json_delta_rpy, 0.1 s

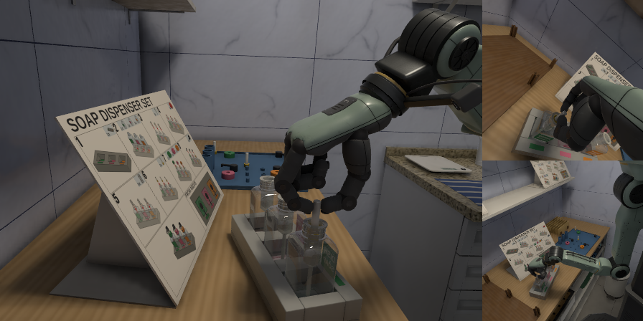R 362 340 149, 7 3 -100, 90 44 7, 1, tips 23 40 128, 25 68 131, 8 53 80, -14 50 72. Base. Camera 295 766 341, 36 -89 -28, -92 -39 4

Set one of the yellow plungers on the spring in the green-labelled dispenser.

{"arm": {"grip": 0.04, "thumb": {"thumb_x": 0.1, "thumb_y": -2.2, "thumb_z": 0.0}, "index": {"index_x": -0.5, "index_y": 2.0, "index_z": 0.0}}}
